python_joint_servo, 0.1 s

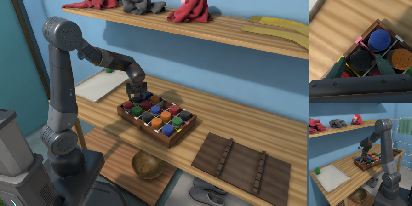R joints 29 24 95 26 47 -65, 476 -217 92, 40 14 -91, 34 -94 0, 74. Torso joints 322. Base. Camera -441 -540 768, 78 19 -60, 24 -97 1
arm.servo_j([0.507, 0.419, 1.660, 0.454, 0.815, -1.131])
arm.gripper.move(0.074)
torso.move(0.322)
base.move(0.000, 0.000, 0.000)

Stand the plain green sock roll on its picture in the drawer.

arm.servo_j([0.459, 0.391, 1.625, 0.416, 0.855, -1.044])
